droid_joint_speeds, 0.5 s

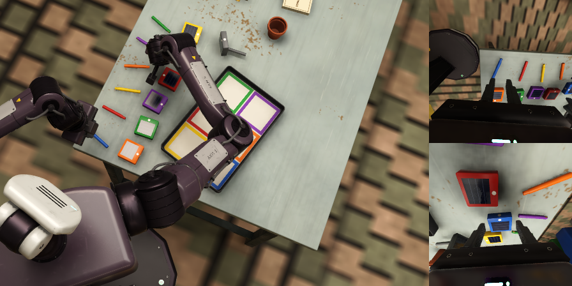R joints 31 51 -33 80 -61 -50 122, 569 -428 45, 34 -28 -90, 64 77 0, 68. L joints 63 2 -79 87 -84 -28 35, 386 -128 97, 4 -22 -98, 73 -66 17, 24. Torso joints 770. Camera -97 -175 1561, 22 -18 -96, -34 -94 10

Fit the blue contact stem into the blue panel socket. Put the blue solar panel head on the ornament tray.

[0.00, 0.00, 0.00, 0.00, 0.01, 0.00, 0.00, 0.38, 0.33, -0.47, -0.55, -0.45, 0.07, 0.42, -0.32, 0.78, 0.002]
